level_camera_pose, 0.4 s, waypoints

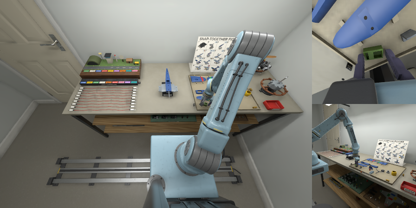R 369 692 450, 0 100 0, 91 0 -42, 46. Base. Camera 722, 0 85 53, 100 0 0
R592673363500600500591500458046 B500500500

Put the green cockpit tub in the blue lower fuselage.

R592673363500600500591500458006
